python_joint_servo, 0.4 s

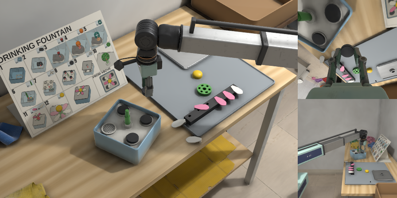R joints 45 95 218 218 0 -95 -17, 684 -626 132, -1 0 -100, -46 -89 0, 36. Torso joints 596. Base. Camera 1320 125 1109, -45 -52 -72, -76 65 0
arm.servo_j([0.778, 1.653, 0.218, 0.218, -0.004, -1.660, -0.300])
arm.gripper.move(0.036)
torso.move(0.596)
base.move(0.000, 0.000, 0.000)

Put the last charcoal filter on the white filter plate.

arm.servo_j([0.691, 1.700, 0.256, 0.256, -0.003, -1.702, -0.244])
arm.gripper.move(0.027)
